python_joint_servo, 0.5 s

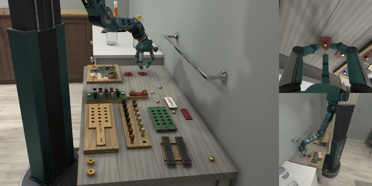R joints -83 24 57 -32 -55 -124, 182 465 52, -1 -1 -100, -76 -65 1, 33, tips 0 -25 152, 21 12 152, -21 12 152. Torso joints 762. Base. Camera 821 -853 576, -40 81 -43, 89 46 5
arm.servo_j([-1.455, 0.415, 1.001, -0.560, -0.952, -2.172])
arm.gripper.move(0.033)
arm.move_thumb(0.000, -0.025, 0.152)
arm.move_index(0.021, 0.012, 0.152)
arm.move_middle(-0.021, 0.012, 0.152)
torso.move(0.762)
base.move(0.000, 0.000, 0.000)

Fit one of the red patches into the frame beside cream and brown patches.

arm.servo_j([-1.457, 0.426, 0.945, -0.590, -0.914, -2.130])
arm.move_index(0.022, 0.013, 0.152)
base.move(0.000, 0.000, -0.001)
